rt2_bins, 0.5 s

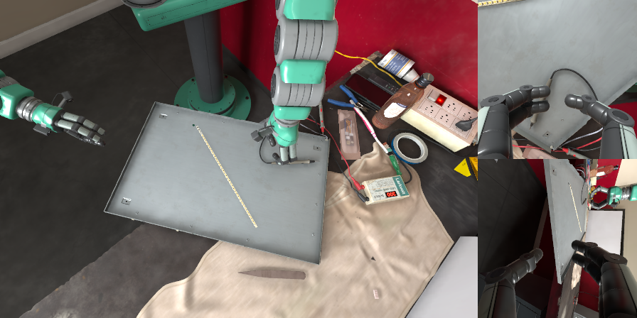R 533 -527 819, 63 64 -44, 31 31 90, 45, tips 0 -32 146, 12 30 147, -12 30 147. L 783 -106 815, 7 -3 -100, -99 9 -7, 20, tips 0 19 130, 12 -17 131, -12 -18 131. Camera 978 -338 1395, -34 20 -92, 46 89 2

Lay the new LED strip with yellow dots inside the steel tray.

0 118 117 149 118 136 118 164 128 128 128 128 128 128 128 128 128 151 148 125 132 123 71 215 128 128 128 128 128 128 128 128 128
